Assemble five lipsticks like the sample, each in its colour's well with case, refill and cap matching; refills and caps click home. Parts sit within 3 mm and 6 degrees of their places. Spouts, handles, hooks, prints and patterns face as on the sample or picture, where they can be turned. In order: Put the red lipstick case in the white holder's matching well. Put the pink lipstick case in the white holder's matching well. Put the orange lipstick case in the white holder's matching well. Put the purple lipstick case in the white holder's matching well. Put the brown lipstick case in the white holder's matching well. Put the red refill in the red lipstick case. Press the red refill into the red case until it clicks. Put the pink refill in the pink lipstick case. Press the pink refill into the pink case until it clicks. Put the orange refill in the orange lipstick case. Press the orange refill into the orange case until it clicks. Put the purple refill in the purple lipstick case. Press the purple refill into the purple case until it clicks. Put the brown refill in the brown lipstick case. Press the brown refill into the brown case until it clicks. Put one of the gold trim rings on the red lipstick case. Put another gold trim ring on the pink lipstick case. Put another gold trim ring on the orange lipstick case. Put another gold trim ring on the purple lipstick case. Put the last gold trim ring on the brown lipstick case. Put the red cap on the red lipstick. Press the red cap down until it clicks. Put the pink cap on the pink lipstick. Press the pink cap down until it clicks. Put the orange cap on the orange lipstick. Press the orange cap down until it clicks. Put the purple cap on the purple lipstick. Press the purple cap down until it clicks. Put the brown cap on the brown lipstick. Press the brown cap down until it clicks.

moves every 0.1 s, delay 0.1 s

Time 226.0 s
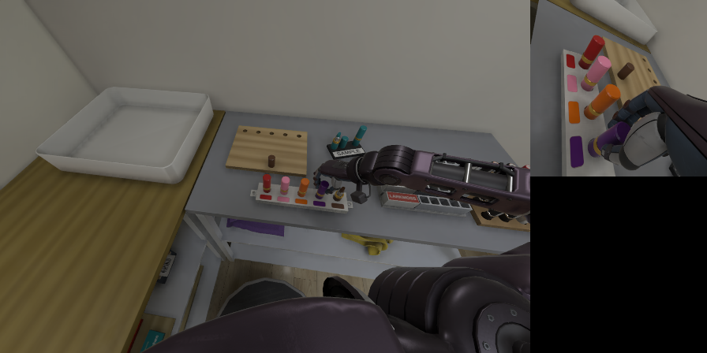C555 R540616323495600498434498575017t513523604i519553606m505553605r492537547l481535543e610556269 E486554

Rt500497500i500504500m500504500
Rt500494500i500509500m500507500r500499501l500500501
Rt500494500m500507500r500500503l500500502
Rt500497500i500505500m500504500r500499504l500499503
Ri500501500r500497504l501498505
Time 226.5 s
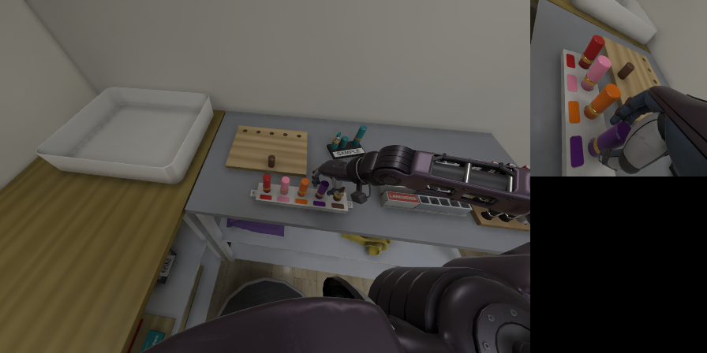C555 R540616323495600498434498575032t513517604i520561606m505561605r492536549l481535544e610556269 E486554

R499498500r500498505l501499503
R499495500l500500502
R498489500l500500501
R498482500r500500502l500500501
R496478503501500499500
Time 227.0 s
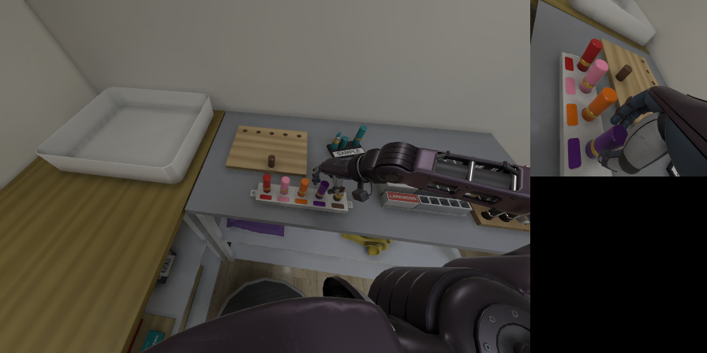C555 R540613323495600498434498575032t513516604i520562606m505561605r492534554l482534548e610555269 E486554

R492480508501500497500l500500501
R488486512501500496500l500499501
R489495511501500496500
R493502507
R497506502
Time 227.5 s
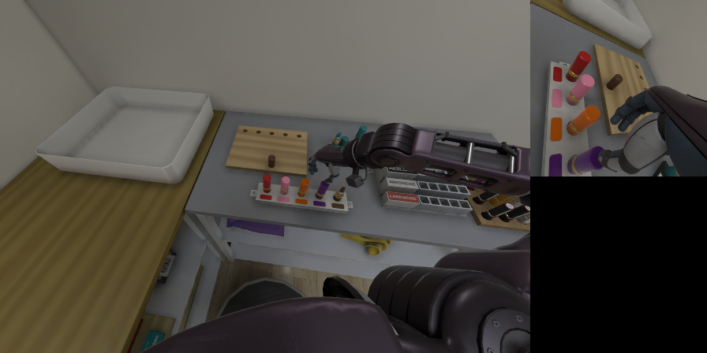C555 R537606327500600500434500575032t513517604i520562606m505561605r492534556l482533550e609553274 E486554

R499507500
R500508500
R500509500
R500511500t500501500
R501512501
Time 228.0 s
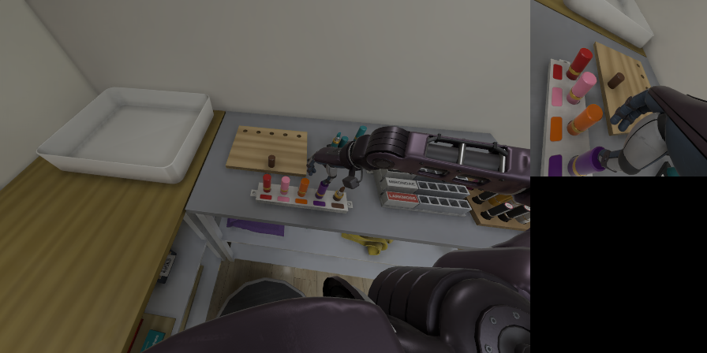C555 R537609328500600500434500575032t513517604i520562606m505561605r492534556l482533550e608553277 E486554

hold
hold
Rt500500501
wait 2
R500504501t499501502
R500496501
R498492503
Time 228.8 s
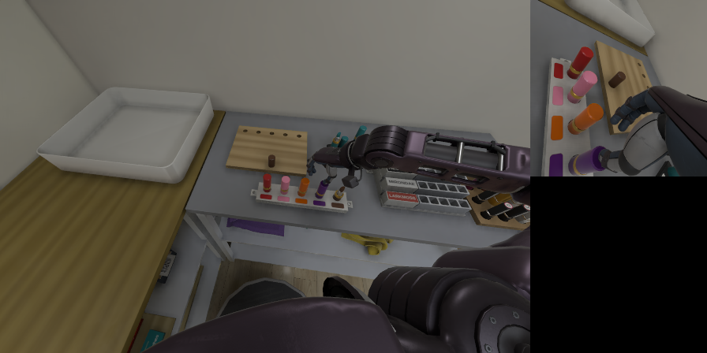C555 R537609329501600499433501575032t513517604i520562606m505561605r492534556l482533550e608553278 E486554

R493490505
R483492511501502500500t500500499
R473495520501504500500
R464500529500506500500e473482547
R458504533500506500500e464481553
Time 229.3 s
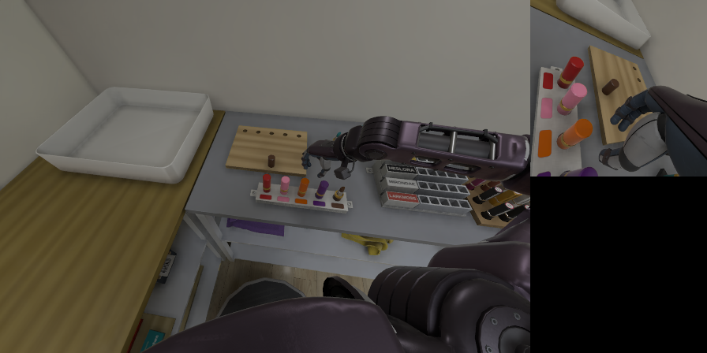C555 R531605333500600500435500576031t512518605i520562606m505561605r492534556l482533550e605551284 E486554

R457507534501506500500e459486550
R456510533501506500500
R460513531500506500500
R465514527500506500500
R474514519
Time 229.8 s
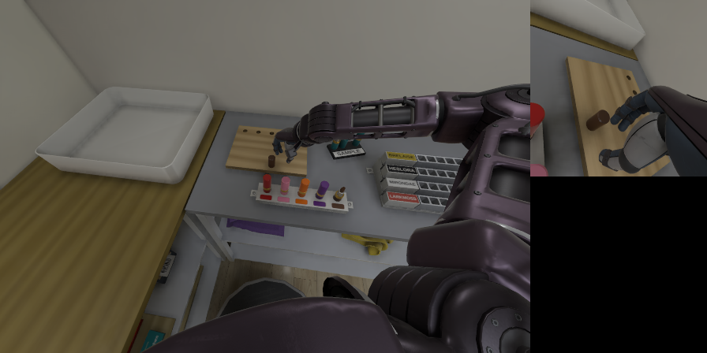C555 R511609349501600499444501583032t512517604i520562606m505561605r492534556l482533550e585546307 E486554

R485512510501502500500
R494507504501501501500
hold
hold
hold
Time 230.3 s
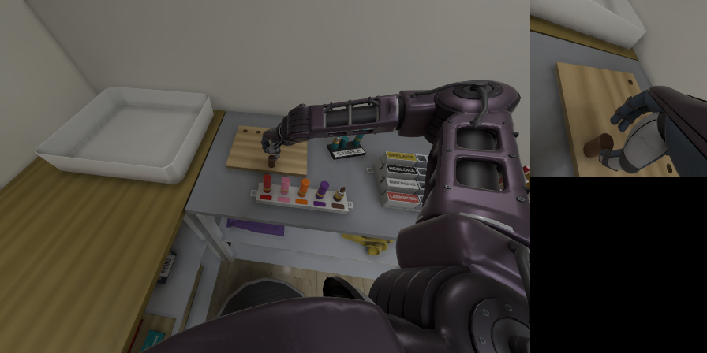C555 R504614355500600500447500585032t512517604i520562606m505561605r492534556l482533550e577548313 E486554

hold
hold
hold
R500499498
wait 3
R499504499
R499509499
